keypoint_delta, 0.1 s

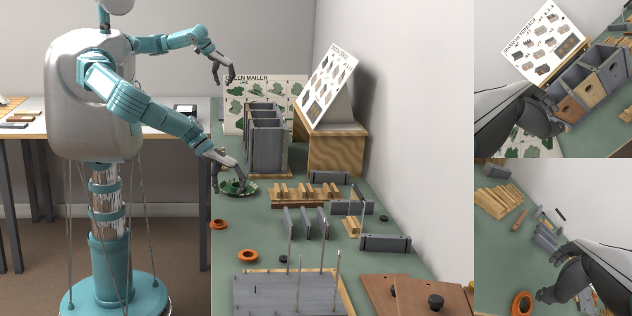R -18 672 1465, 9 98 -20, 96 -14 -25, 59, tips 15 10 125, 24 84 126, 7 84 125. L -52 485 2141, 0 100 0, -100 0 -4, 22, tips 15 -28 125, 21 -65 126, 4 -65 126. Base. Camera 788, 1 36 93, 100 -2 0

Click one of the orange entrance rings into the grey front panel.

R485508463477497554488512519t500494500i500505500m500505500 L500500500505500500496500500t500501500i500500500m500500500 B500500500
